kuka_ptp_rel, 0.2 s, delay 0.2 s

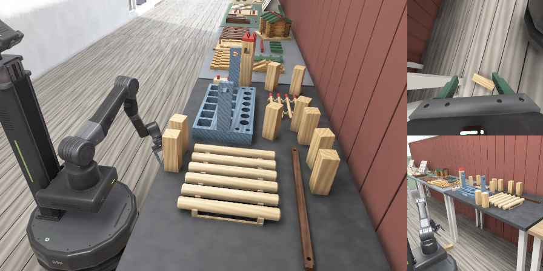R joints -74 75 82 -45 51 6, 358 415 308, 46 -41 -79, -88 -34 -33, 80. Torso joints 76. Base. Camera 771 -959 1454, -11 82 -56, 99 14 1

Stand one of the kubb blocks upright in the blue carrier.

PTP_REL {A1 -0.26, A2 3.07, A3 -1.13, A4 -4.81, A5 -0.86, A6 -2.37}
